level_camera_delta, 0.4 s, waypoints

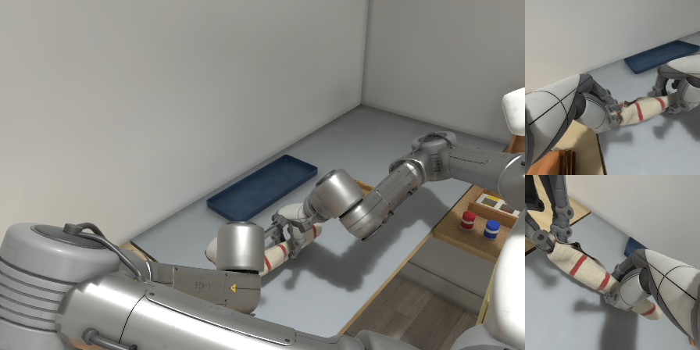R 27 692 758, -5 100 -4, -68 0 73, 7, tips 16 38 134, 25 61 135, 6 61 135, -11 46 60. L -67 652 667, 27 93 26, 70 0 -72, 3, tips 17 -42 134, 26 -61 136, 7 -62 134, -11 -44 65. Base. Camera 747, -2 54 84, 100 5 0

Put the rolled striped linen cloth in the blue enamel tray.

R500500500500500500493t500506498i500496499m500497499r500500501 L492493492500500500528t498515500i500486500m500488500r500501506 B500500500
